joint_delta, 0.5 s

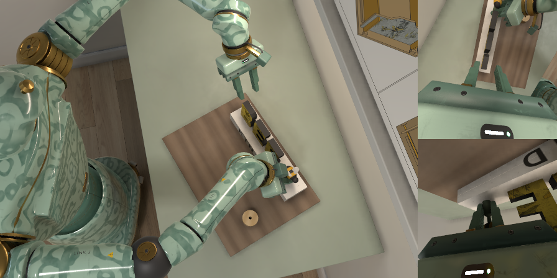R joints 108 0 -108 55 -124 57 -143, 743 31 59, 60 17 -78, -27 96 0, 16. L joints 124 49 -97 89 -95 84 139, 621 219 203, 25 -38 -89, -83 -56 0, 34. Torso joints 185. Base. Camera 568 -230 1090, -4 33 -94, 100 6 -2

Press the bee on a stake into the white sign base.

R508500501501514512486492 L503500501501500502500500 T499 B500500500
